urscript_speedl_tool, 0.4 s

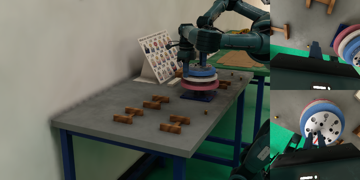R 337 435 1729, 0 100 0, -24 0 97, 17. L 228 448 1570, 0 100 -1, 48 1 88, 0. Base. Camera 620, -1 31 95, 100 3 0

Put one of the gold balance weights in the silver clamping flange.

speedl(in_tool([-0.001, 0.000, 0.000, 0.01, 0.00, 0.09]), a=5) # right
rq_move(255) # right
speedl(in_tool([0.000, 0.000, 0.000, 0.00, 0.00, 0.00]), a=5) # left
rq_move(252) # left
set_base([0.000, 0.000, 0.000])
